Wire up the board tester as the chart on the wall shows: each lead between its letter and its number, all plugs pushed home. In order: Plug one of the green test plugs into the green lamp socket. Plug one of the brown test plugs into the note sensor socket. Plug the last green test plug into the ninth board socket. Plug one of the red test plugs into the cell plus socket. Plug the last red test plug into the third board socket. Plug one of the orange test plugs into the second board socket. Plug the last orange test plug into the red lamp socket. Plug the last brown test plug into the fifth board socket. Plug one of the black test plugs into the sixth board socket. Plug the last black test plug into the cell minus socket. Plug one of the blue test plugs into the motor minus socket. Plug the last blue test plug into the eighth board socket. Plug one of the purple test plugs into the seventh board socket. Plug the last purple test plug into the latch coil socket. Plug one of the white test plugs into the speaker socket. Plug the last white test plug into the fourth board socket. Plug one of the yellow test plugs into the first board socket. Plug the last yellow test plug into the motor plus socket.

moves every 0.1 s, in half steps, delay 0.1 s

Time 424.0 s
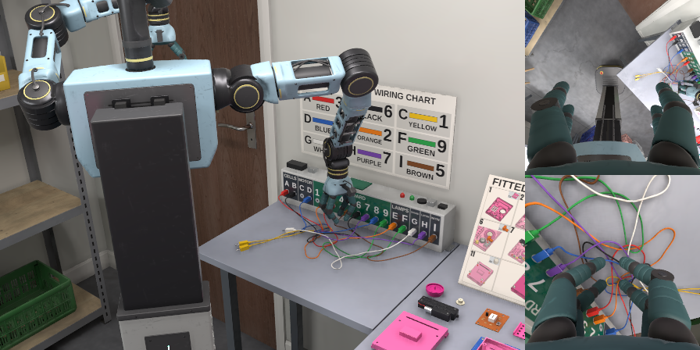C524 R542711650500600500411500454017t518483631i519517631m481517631r481483631e551592608 L422600676500600500599500512111t519566631i519434631m481434631r481566631e355560642

R365498558502416501500
R379502553502426501500
R398504545502438501500
R429506529500458500500
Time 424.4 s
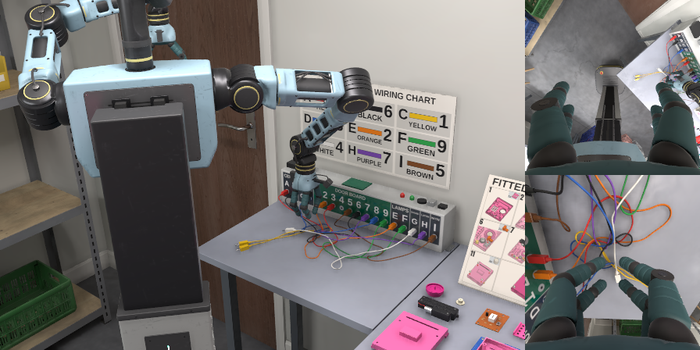C524 R519711660500600500444500417017t518483631i519517631m481517631r481483631e549605611 L422600676500600500599500512111t519566631i519434631m481434631r481566631e355560642

R458506516500474500500
R481504506
hold
hold
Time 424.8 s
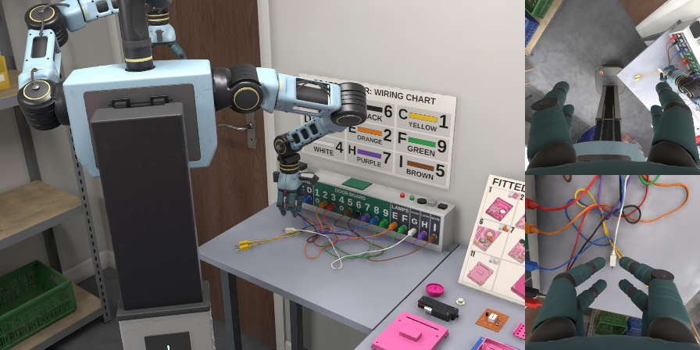C524 R510712664500600500462500407017t518483631i519517631m481517631r481483631e547614613 L422600676500600500599500512111t519566631i519434631m481434631r481566631e355560642

hold
hold
R499498497501500498500
R499498497500500496500
R501500496495502490500
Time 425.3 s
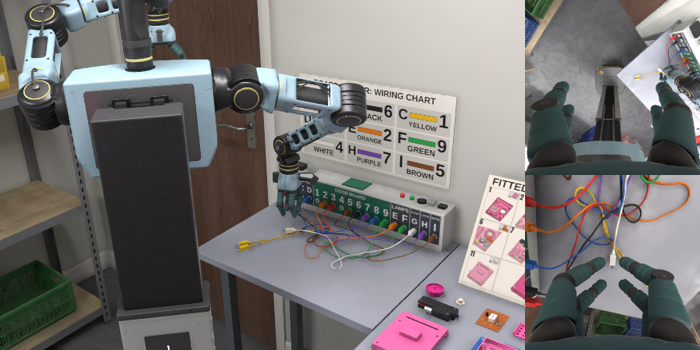C524 R509712664500600500462500407017t518483631i519517631m481517631r481483631e547614613 L422600676500600500599500512111t519566631i519434631m481434631r481566631e355560642

R504502495492504482500
R507508492488508474500
R507516492488508470500
R507526492488508470500
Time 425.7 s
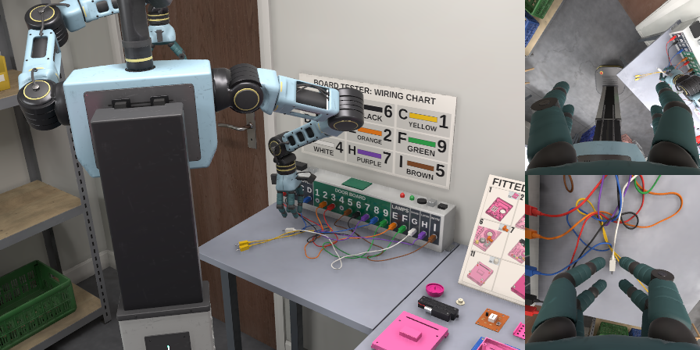C524 R511713663511599495460500408017t518483631i519517631m481517631r481483631e545617615 L422600676500600500599500512111t519566631i519434631m481434631r481566631e355560642

R505536491489506472500
R505546493493504480500
R502552494496502488500
R501548498
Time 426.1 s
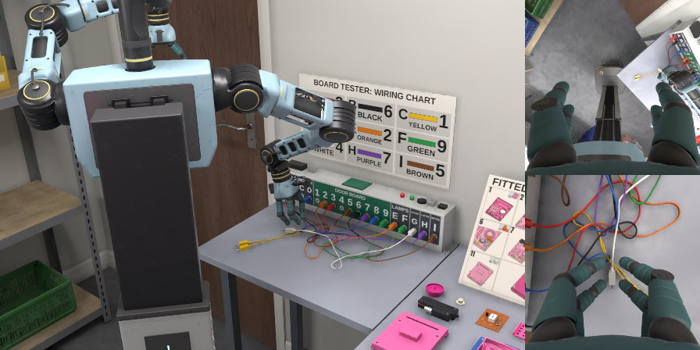C524 R512720662525596488457500410017t518483631i519517631m481517631r481483631e540626618 L422600676500600500599500512111t519566631i519434631m481434631r481566631e355560642

R499538497
R497526497
R497514497
R499506497
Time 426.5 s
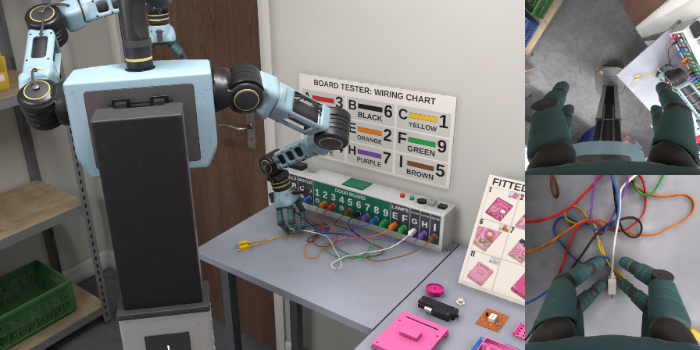C524 R512727662526596488457500410017t518483631i519517631m481517631r481483631e537631619 L422600676500600500599500512111t519566631i519434631m481434631r481566631e355560642

hold
hold
hold
R498498499t500504500i500496500m500496500r500504500
Rt500505500i500495500m500495500r500505500
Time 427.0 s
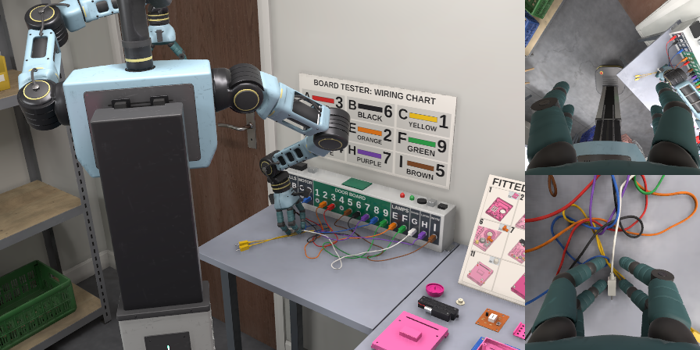C524 R512727662526596488457500410017t518483631i519517631m481517631r481483631e537631619 L422600676500600500599500512111t519566631i519434631m481434631r481566631e355560642

Rt500505500i500495500m500495500r500505500
Rt500505500i500495500m500495500r500505500
Rt500505500i500495500m500499500r500501500
Rt500505500i500495500
